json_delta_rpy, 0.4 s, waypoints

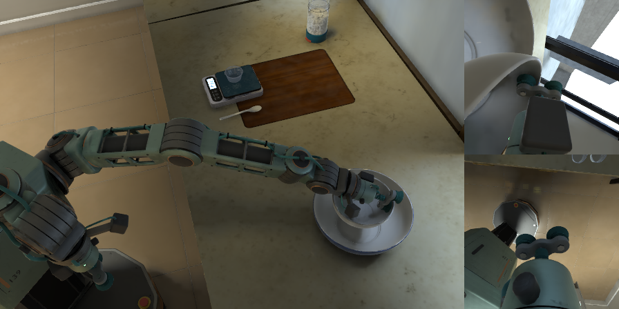R 453 6 377, 4 9 -99, 90 -43 0, 40. L 848 537 152, 87 31 -38, 35 14 92, 0. Camera 874 -125 1110, -37 50 -79, 86 51 -8

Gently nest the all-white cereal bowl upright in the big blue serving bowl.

{"right": {"position": {"x": -0.5, "y": -0.5, "z": 0.3}}, "left": {"position": {"x": 1.0, "y": 2.4, "z": -15.6}, "rotation": {"roll": 0.1, "pitch": -1.4, "yaw": 0.1}}}
